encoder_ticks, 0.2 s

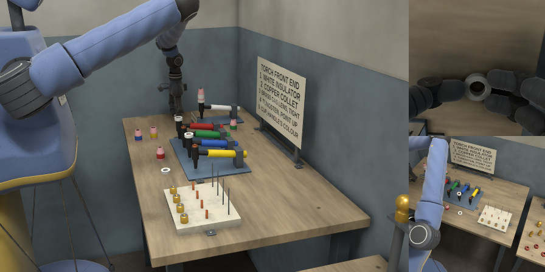R joints 115 -13 -112 92 -61 23 106, 613 321 4, 0 -1 -100, 1 100 -1, 21, tips 0 -23 158, 15 20 160, -15 20 160. Torso joints 537. Base. Camera 299 -1420 611, 23 90 -37, 97 -25 -2
3352,1903,769,3099,1351,2307,3259,21,0,-23,158,15,20,160,-15,20,160,537,0,0,2048

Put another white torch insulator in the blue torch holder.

3352,1903,769,3099,1351,2307,3259,5,0,-18,156,15,15,159,-15,15,158,537,0,0,2048
